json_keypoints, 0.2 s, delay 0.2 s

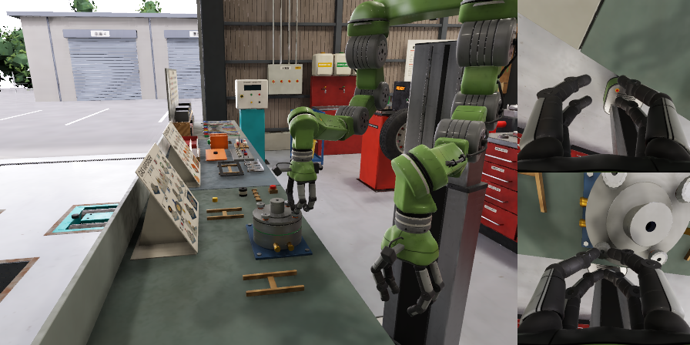R 447 -66 128, 0 0 -100, -19 -98 0, 9, tips 19 -13 144, 18 13 145, -18 4 145, -18 -5 145. L 514 354 100, -1 0 -100, 18 -98 0, 37, tips 19 27 146, 18 -26 147, -18 -26 147, -18 27 146. Base. Camera 1040 719 519, -48 -83 -28, -87 50 -1
{"right": {"points": [447.2, -65.8, 247.8, 450.3, -51.5, 127.8, 444.7, -80.5, 127.8], "thumb": [19.0, -12.7, 144.5], "index": [18.4, 12.8, 144.7], "middle": [-18.4, 4.1, 145.5], "ring": [-18.4, -5.3, 145.2]}, "left": {"points": [514.6, 354.7, 219.7, 519.0, 326.2, 99.8, 508.8, 382.5, 99.7], "thumb": [18.6, 27.0, 146.4], "index": [18.4, -26.3, 146.7], "middle": [-18.4, -26.5, 146.5], "ring": [-18.4, 26.7, 146.3]}, "base": [0.0, 0.0, 0.000]}

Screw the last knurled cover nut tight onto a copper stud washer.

{"right": {"points": [446.8, -65.3, 241.4, 449.2, -55.7, 121.3, 444.9, -75.3, 121.4], "thumb": [18.7, 10.3, 131.4], "index": [18.4, -22.1, 122.7], "middle": [-18.4, -32.0, 118.5], "ring": [-18.4, 29.7, 119.2]}, "left": {"points": [514.5, 354.8, 219.9, 518.9, 326.0, 100.0, 508.7, 382.6, 99.8], "thumb": [18.7, 26.8, 146.4], "index": [18.4, -26.9, 146.5], "middle": [-18.4, -26.6, 146.5], "ring": [-18.4, 26.8, 146.2]}, "base": [0.2, 0.0, 0.000]}
